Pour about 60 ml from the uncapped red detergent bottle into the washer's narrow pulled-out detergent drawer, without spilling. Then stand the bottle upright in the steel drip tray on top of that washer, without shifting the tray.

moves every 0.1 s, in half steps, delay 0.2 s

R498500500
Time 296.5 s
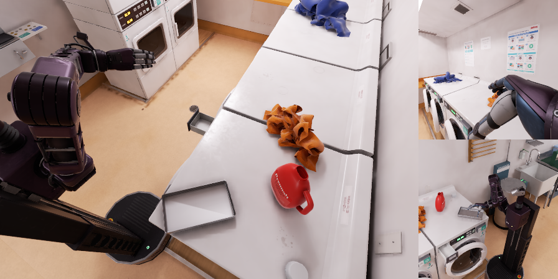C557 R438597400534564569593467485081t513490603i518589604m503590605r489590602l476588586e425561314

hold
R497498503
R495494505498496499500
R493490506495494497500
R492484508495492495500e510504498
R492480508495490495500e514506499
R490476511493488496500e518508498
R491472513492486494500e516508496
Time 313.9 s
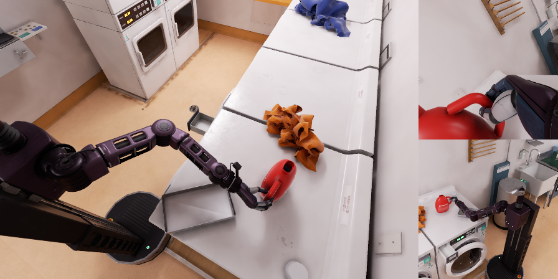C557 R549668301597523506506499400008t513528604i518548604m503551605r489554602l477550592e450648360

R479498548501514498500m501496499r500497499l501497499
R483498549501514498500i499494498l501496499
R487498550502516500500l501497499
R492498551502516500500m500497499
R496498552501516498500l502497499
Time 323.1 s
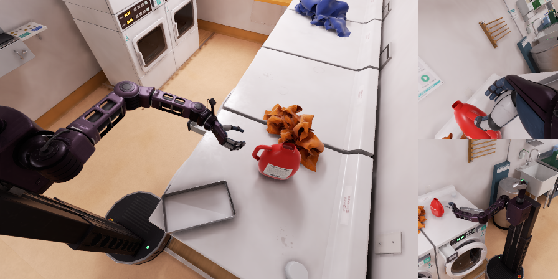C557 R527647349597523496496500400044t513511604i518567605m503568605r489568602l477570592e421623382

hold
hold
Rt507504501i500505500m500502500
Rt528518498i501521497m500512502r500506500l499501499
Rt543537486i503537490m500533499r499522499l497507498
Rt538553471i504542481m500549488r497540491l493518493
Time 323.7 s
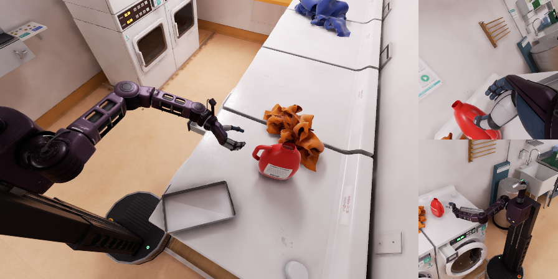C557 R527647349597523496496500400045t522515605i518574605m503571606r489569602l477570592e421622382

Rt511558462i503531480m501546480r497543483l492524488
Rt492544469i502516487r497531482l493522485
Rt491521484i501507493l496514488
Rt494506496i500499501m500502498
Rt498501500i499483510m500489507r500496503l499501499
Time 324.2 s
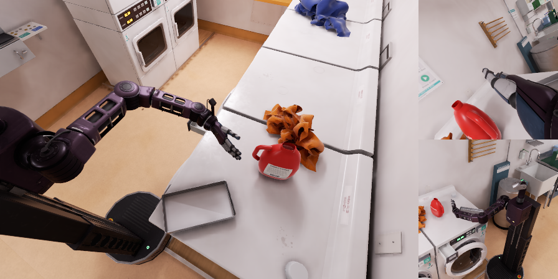C557 R527647349597523496496500400026t553584564i522618583m504627588r485620585l468598576e421622382

Rt500498502i498463511m500467513r502478512l501490506
Rt502497503i498460504m500452507r503458510l504474509
Rt503496502i498468496m500461499r503456501l505466502
Rt503498501m500478495r502468493l504471496
Rl502483494
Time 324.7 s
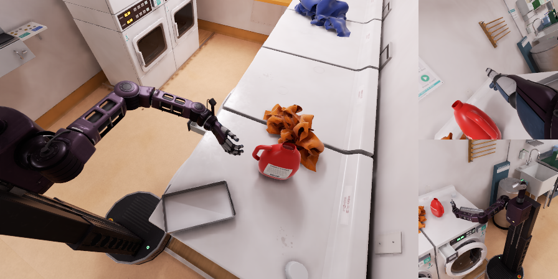C557 R527647349597523496496500400000t553582566i520575592m504581598r488580595l471575583e421622382

Rt500499501i500497498m500495497
Rl501497499
R498498499498500499500
R500496500494498499500
R502494500487498499500
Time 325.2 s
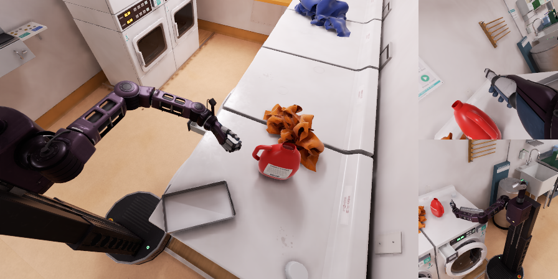C557 R528647349597523496496500400000t554580567i519567588m504571593r489566589l474558577e421623382

R504492499481496498500
R506490499474496496500e507526494
R508488500470494495500e506532492
R510486500466494494500e503544489
R512484499462492495500
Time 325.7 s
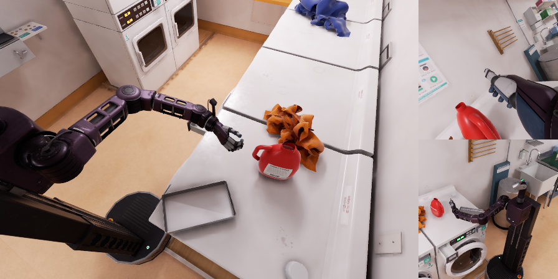C557 R530645349598520495499482402000t554580567i519567588m504571593r489566589l474558577e422628381

R512484499462492495500
R512486499462492495500
R510486498464494494500
R512486497462492495500
R512484499462492495500
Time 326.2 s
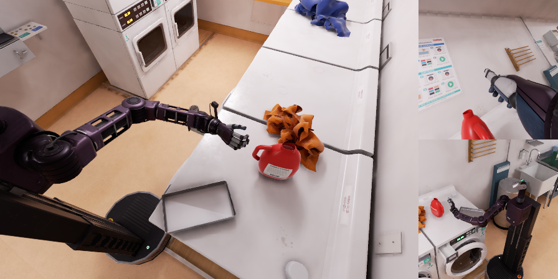C557 R534641349599515496504450413000t554580567i519567588m504571593r489566589l474558577e423640377

R512484497462492495500
R512486497464492494500
R512486497463492492500e513558460
R512486499461492493500e515560453
R512484499462492495500e516558447
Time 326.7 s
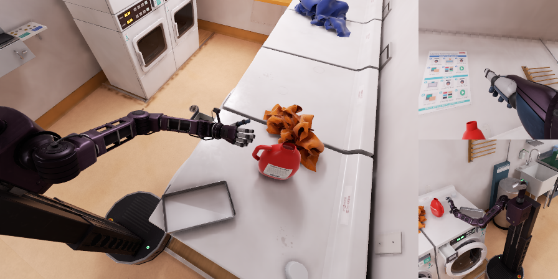C557 R537638349599510498506425435000t554580567i519567588m504571593r489566589l474558577e426652369

R510484500464492494500e518550448
R510484498464492494500e520544448
R510486498462494495500e522540445
R512484497462494495500e525534441
R512486499462492495500e526532436
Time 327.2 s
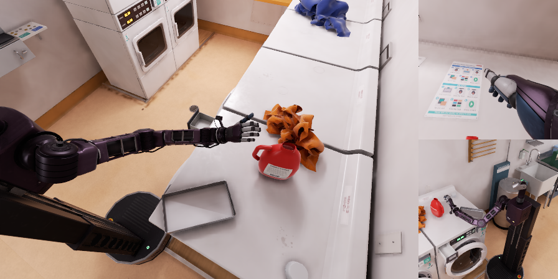C557 R541634349600506501506407464000t554580567i519567588m504571593r489566589l474558577e430665356

R512486499462492495500
R508494500464492494500
R506500499464492494500
R502512501462490495500
R499520502461490493500
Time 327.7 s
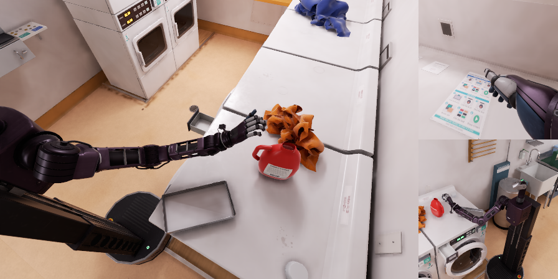C557 R545633349600504506504400497000t554580567i519567588m504571593r489566589l474558577e436672340

R495530505461490493500
R493536506463490492500
R491540506464490494500
R491540506464490494500
R491538506464490494500
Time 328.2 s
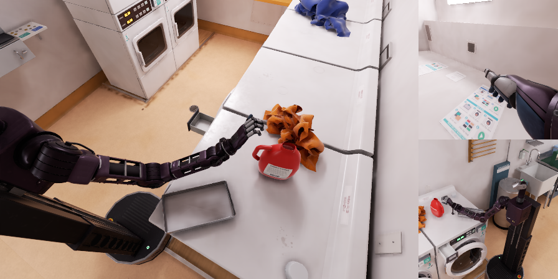C557 R544641351599502513498405530000t554580567i519567588m504571593r489566589l474558577e438676322

R494540508464490494500
R492540508461490493500
R492540508461490493500
R493540506462490495500
R495540505464490494500
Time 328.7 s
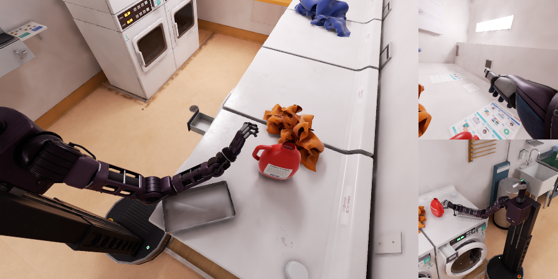C557 R543651353598502520489420559000t554580567i519567588m504571593r489566589l474558577e440676307

R497538505464490494500
R499536504464490494500
R500536502462490495500
R504534501462490495500
R508534500462490495500
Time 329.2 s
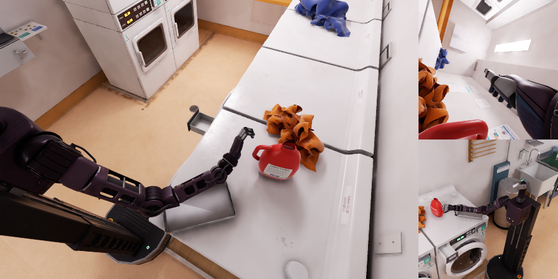C557 R543661354596506527480444581000t554580567i519567588m504571593r489566589l474558577e444671296

R510534500464490494500
R508534498464490494500
R508530498466490494500
R508526498468492495500
R506522499472494496500
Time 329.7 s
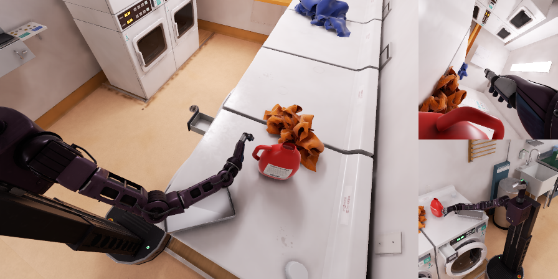C557 R545671354594510533471474592000t554580567i519567588m504571593r489566589l474558577e451663291

R502518500481496496500
R500512500487496499500
R500504502494498499500
hold
hold
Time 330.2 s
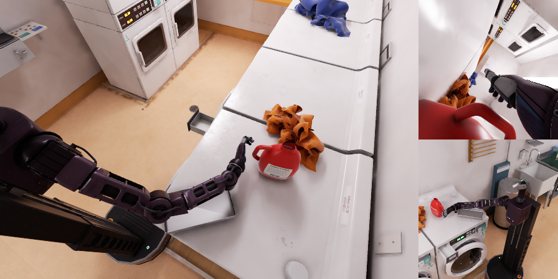C557 R547675354593514535467489594000t554580567i519567588m504571593r489566589l474558577e454659291

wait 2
R501500498498502500500
R509502496
R520506491498504500500
R526510490498506500500
R525510486498508500500
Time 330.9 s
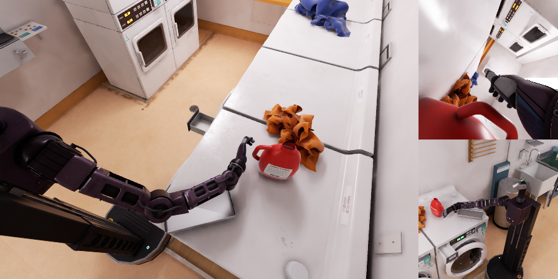C557 R548675353593514534468490594000t554580567i519567588m504571593r489566589l474558577e455658293

R519506483500508500500
R509504479500506500500
R503502479500504500500
R501500479498504500500
R501500479
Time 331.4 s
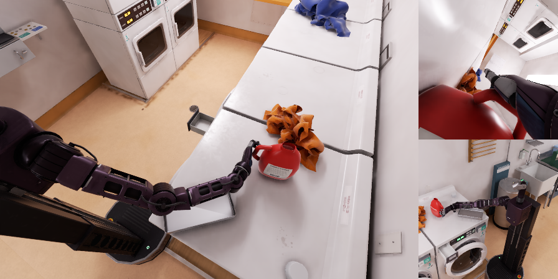C557 R554678349595515528473490596000t554580567i519567588m504571593r489566589l474558577e456657296

R500500484
R500500490500502500500
Rl500499500
hold
R498498499
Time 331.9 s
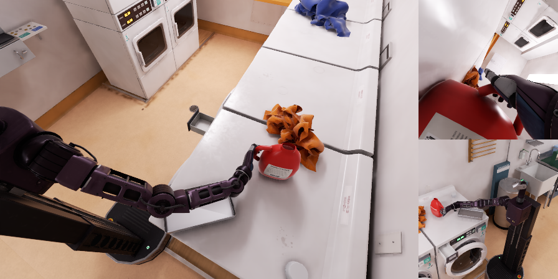C557 R554678345595515526475491596000t554580567i519567588m504571593r489566589l473559577e456657294

Ri500489494m500488494r501489494
hold
Ri499490493m500489493r500489493
Ri499492492m500491492r500491492
Ri500494495m500491491r500492491
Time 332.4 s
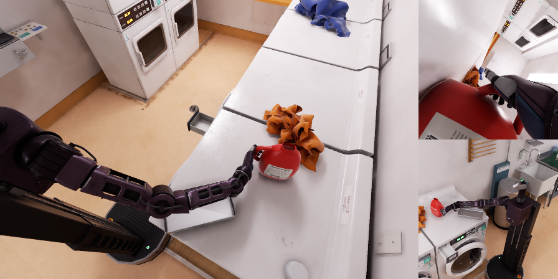C557 R554678344595515526475491596000t554580567i519557582m504559587r490555583l473558577e456657294

Ri500501502m500492491r500493491
Rm500494491r500494491
Rm500495490r500500501
Rm500494490r500501503
Ri500498499m500499498r500500499l500496496
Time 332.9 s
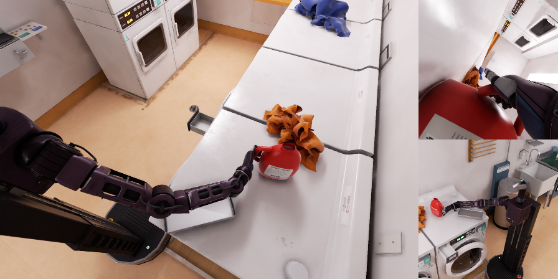C557 R554678344595515526475491596000t554580567i519555582m504548573r490545571l473558577e456657294

Ri500498498m500500499r500499499
Rt498501499i500497498m500500499r500499498l501496497
Rt497502499i500497497r500499498l501497498
Rt496502499i500496496m500499497r500498497l501497498
Rt496502499i500496496m500499497r500498497l500497498
Rt496502499i500497496r500498497l500497498
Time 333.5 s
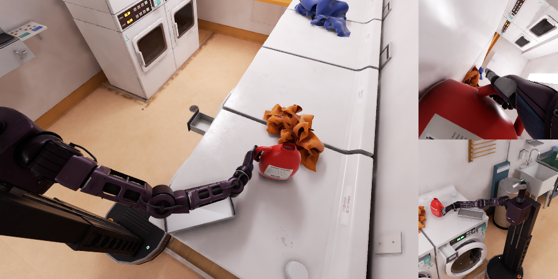C557 R555678344595515526475491596000t552581567i519552579m504544568r490545571l474553572e456657294

R496500499500500500500t497502499i500497497m500499497
Rt497501499m500499497r500499498
Ri500498497m500499497r500499498
Ri500498497m500499497r500499498l500499499
Ri500498497m500499497r500499498
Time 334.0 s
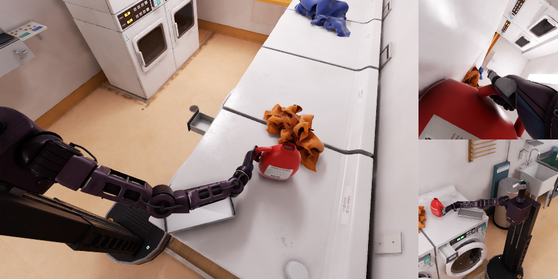C557 R555678344596515526475491597000t546584565i518549576m504541565r490543566l474550570e456657294

R496498499i500498497m500499497r500499498l500499499
Ri500498497m500499497r500499498
Ri500498497m500499497r500499498l500499499
Rm500499497r500499498
Ri501498497m500500497r500499498
R496496499m500500497r500499498l500499499
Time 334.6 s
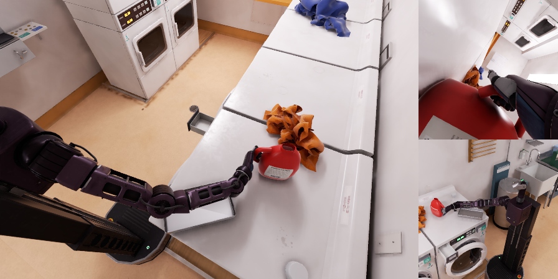C557 R555678344595515526475491597000t546584565i518547574m504539562r490541564l474550569e456657294

R496494499i500498497m500500497r500499498
R496490499m500500497r500499498
R496486501i500498497m500500497r500499498l500499499
R496482501i500498497m500500497r500499498
R494480501i500498497m500500497r500500497
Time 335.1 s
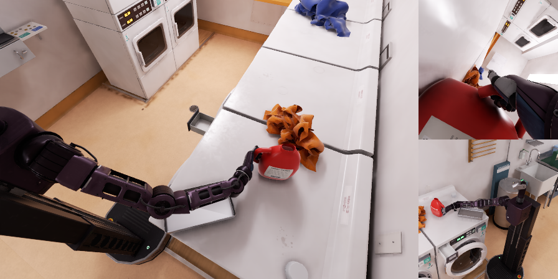C557 R555677344595515526475491596000t546584565i518544571m504537559r490539562l474549567e456657294

R494478499500500500500i500498497m500500497r500500497l500499499
R494474499498500499500i500499497m500500497
R495470497493500498500t503499501i500499497m500500497
R495470497491498496500t505498502i500499497m500500497r500500497l501499499
R495468497488498493500t506497503i500499497m500500497r500500497
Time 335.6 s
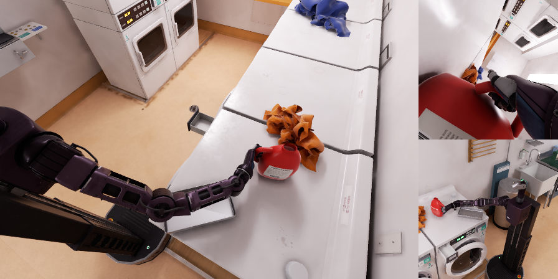C557 R555674344596515526475493597000t547584564i518542567m504536557r490538560l474548567e456655290

R495468497485498489500t505497503i500499497m500500497l500499498
R496464499487498487500i500499497r500500496l499499497
R495466497489500488500m500500497
R495472497491500490500i500499497
R493480498494500491500r500501496l500499497
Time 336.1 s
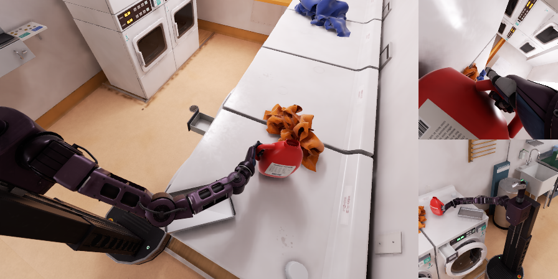C557 R555668344596512526474504596000t555582564i518540564m504535555r490536559l475547568e458650286

Ri500499497m500500497r500501496
R494490499498500492500
Ri500499497r500501496l499499497
Rm500500497
Ri500499497r499501496l499499497
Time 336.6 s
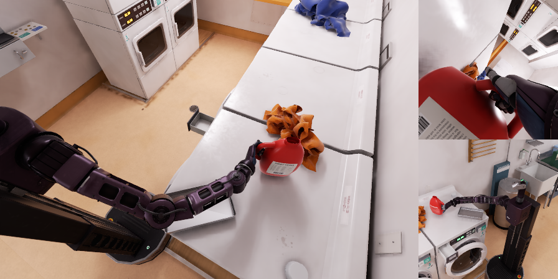C557 R555666344596510525474507596000t556582564i518539562m504534554r491534557l476546568e458649285

hold
Ri500499497r499501496
Rm500501497l500499497
hold
Ri500500497r500501497
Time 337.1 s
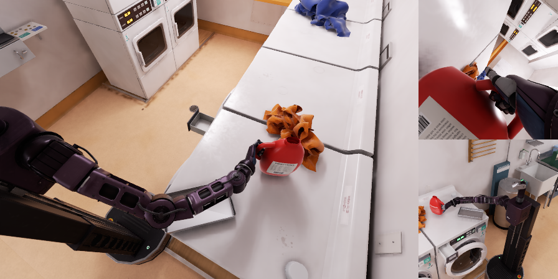C557 R555666344596510525474507596000t556582564i518537561m505534553r490533556l476545567e458649285

Rl499499497
R491488498r500501497
Rm500501497r500501497
R491488498i500500497
Rr500501497
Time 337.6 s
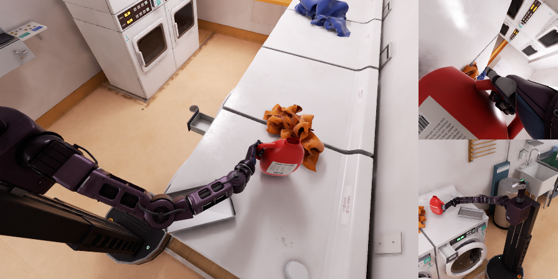C557 R555666344596510525474507596000t556582564i518537560m505534553r490533555l476545567e458649285

Rl500499497
Rm500501497r500501497
R490492502r500501497
R481490507499496494500l499499497
R470488513499492496500r500501497
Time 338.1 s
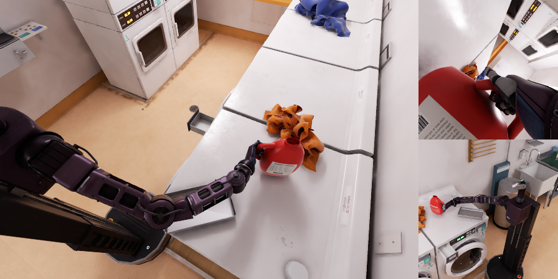C557 R555666344596510525474507596000t556581564i518536560m505534552r490532554l476544567e458649284

R454484523499486496500i500500497
R438484533499482496500r500501497
R422482543501476494500l500499497e484510477
R412480552501472496500m500501497r499501497e485510479
R402478556499470496500e489506482
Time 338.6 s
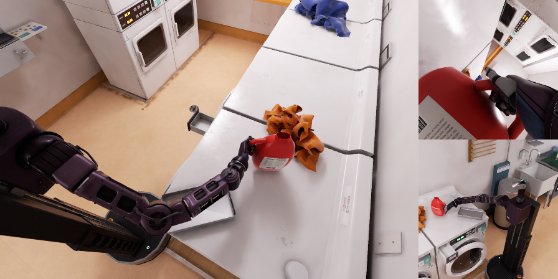C557 R544664351592510538462507592000t556581564i518536559m505533552r491532553l476543567e455649279

R401478559499468496500l499499497e492498483
R401478559499468496500r500501497e498496490
R405480558498468499500e503490495
R408480555497470503500r500501497
R414480552494472510500m499501497r500501497l500499497
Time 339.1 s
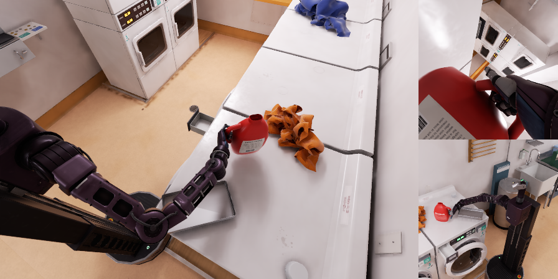C557 R520661367579511561439507579000t556581564i518536559m505533551r490531552l476542566e454648274

R416478551491472514500
R421478548490474519500r500501497
R426478544487476522500i500500497m500501497
R430478543485478522500
R430478543483482525500r500501497
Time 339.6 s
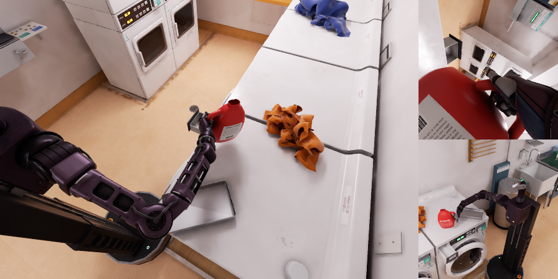C557 R499658381560528575422500562000t556581564i518536559m504533550r491531551l476541566e460636276

R430482543481486525500
R427486546479488526500m500501497
R425494549479492526500r499501497l500499497
R425510549480496527500
R425526549479498526500
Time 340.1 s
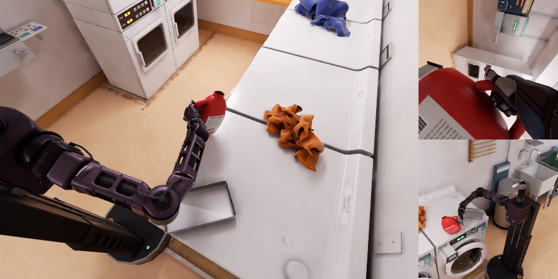C557 R482657393540554574416489553000t556581565i518535558m505532550r491530550l476541565e465629286

R423542547479498526500r500501497
R428554544479500526500l500499498
R437558538481500523500i500500497r500501497
R446554532482500521500m500501497
R459542524482500521500
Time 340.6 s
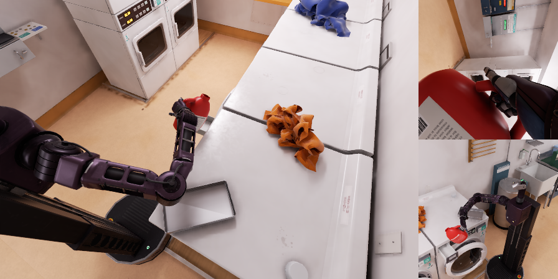C557 R464671405524574562420479556000t556580566i518535558m505532549r490530549l476540564e466639300

R471530517484500518500r500501497l500499498
R482516511484500518500
R491506504485500516500m499501497
R496496501489500513500i501500497
R500494498492500508500r499501497l500499498
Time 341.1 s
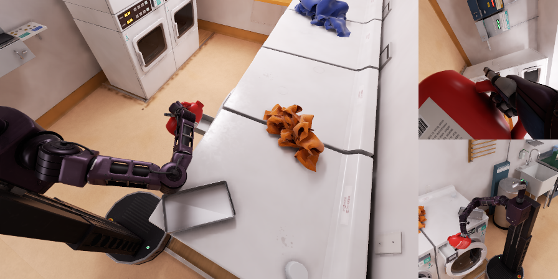C557 R458680410509586551424473559000t557580566i518535558m505532549r491530548l476539563e465645310

R500490498493500506500
R498492499497500503500i500500497
R496492499499500502500r500501497
Ri500500497
hold
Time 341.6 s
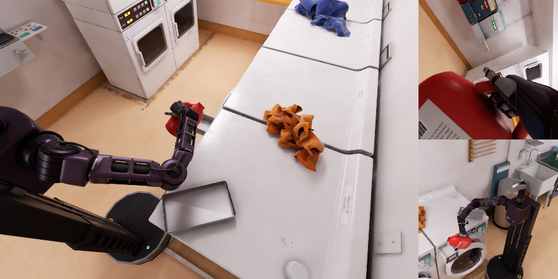C557 R458680410503588547426470560000t557579566i519534557m504532548r490529547l476538562e464645312

Ri500500497l500499499
Rr500501497
Ri500500497
R497492497l500499498
R499494494
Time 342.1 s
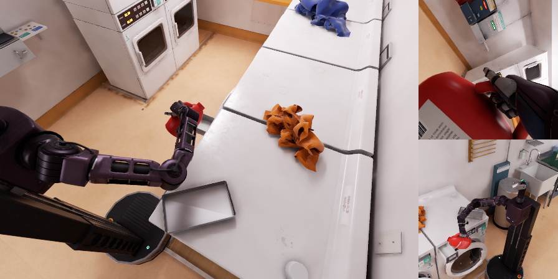C557 R458680410503588547426470560000t557579567i519533556m504531548r491529546l476537562e464645312

Ri500501497
hold
R497492497
hold
hold
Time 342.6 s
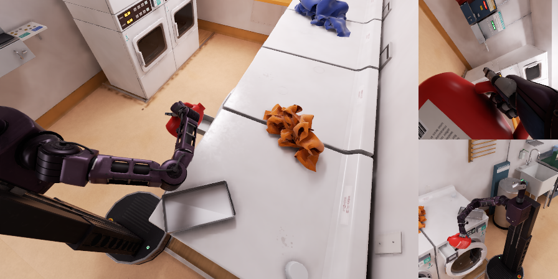C557 R459681410503588547426470560000t557579567i519533556m504531547r491529546l476537561e464645312

hold
hold
hold
hold
hold
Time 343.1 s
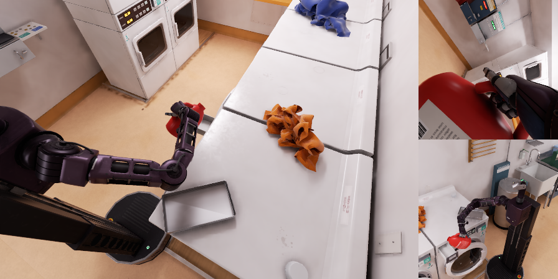C557 R459681410503588547426470560000t557579567i519533556m504531547r491529546l476537561e464645312

hold
hold
hold
hold
hold
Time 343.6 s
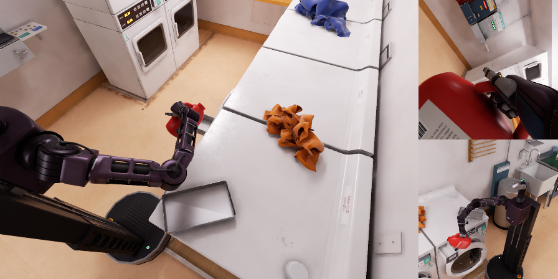C557 R459681410503588547426470560000t557579567i519533556m504531547r491529546l476537561e464645312

R495492497498500500500
R495492497498498500500
R493492498497496503500
R491490496495494503500
R491492496493492506500
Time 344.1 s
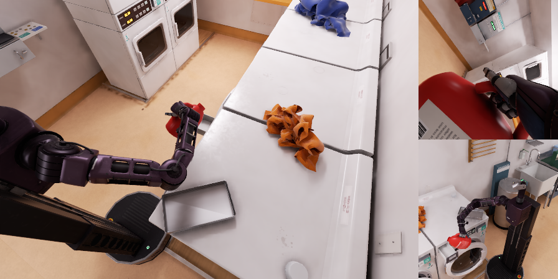C557 R458681410501588547426469560000t557579567i519533556m504531547r491529546l476537561e464646312

R491494496494492508500r499501497
R491494498494492510500
R491492498492494510500
R493490498490496511500
R495492497490496511500
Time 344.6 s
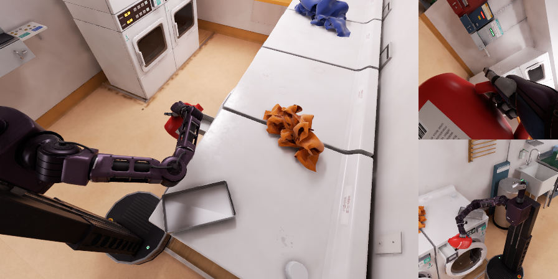C557 R457681409490590542425466556000t557579567i519533556m504531547r490529545l476536561e464646316

R498492499490498509500l500499499
R500490500490500509500
R500490500490500509500
R500490500492500508500l500499499
hold
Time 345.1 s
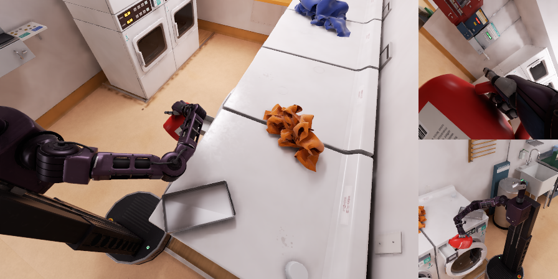C557 R457681410480592534428463558000t557579567i519533556m504531547r490529545l476536560e463646320

R498492499496500501500
Rl500500499
hold
hold
Rl500500499
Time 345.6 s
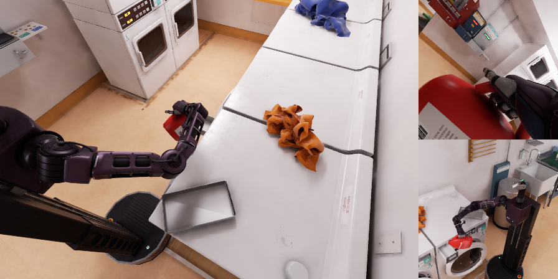C557 R457681410478592532429462559000t557579567i519533556m504531547r490529545l476535559e463646322

hold
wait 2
Rl500500499
R497490497498500500500
R500492498
R500492500499500502500
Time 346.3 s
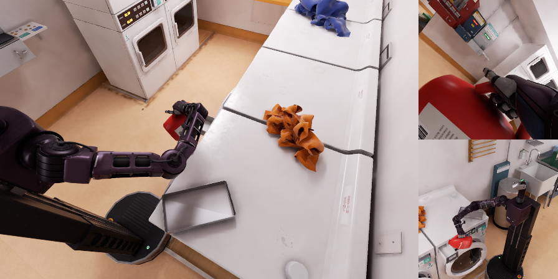C557 R457681410478592532429462559000t557579567i519533556m504531547r490529545l476535559e463646322

R500494500499500502500r500501498
R502494501497500505500
R504496501497500505500i500501497l500500499
R502494501497500503500
R500494500496500501500r500501498
